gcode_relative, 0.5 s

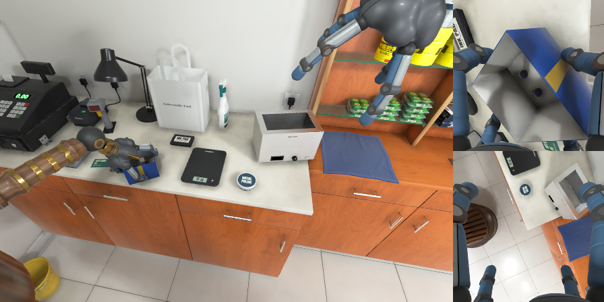R 607 -146 569, 24 29 -93, 43 -89 -17, 195, tips 0 -110 179, 109 0 179, 0 109 179, -109 0 179. L 720 518 59, 48 -10 -87, -75 -56 -35, 138, tips 0 80 179, 78 0 179, 0 -77 179, -79 0 179. Camera 118 16 782, 71 13 -69, 18 -98 0

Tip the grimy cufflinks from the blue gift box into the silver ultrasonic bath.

T2 G91 G1 X0.7 Y-1.1 Z13.6 A0.0 B0.0 C0.0 S120.5
T2 M100 (thumb) 0.0 -7.8 -0.1
T2 M100 (index) -11.0 0.0 -1.5
T2 M100 (middle) -0.1 11.1 -0.8
T2 M100 (ring) 12.2 0.2 -1.5
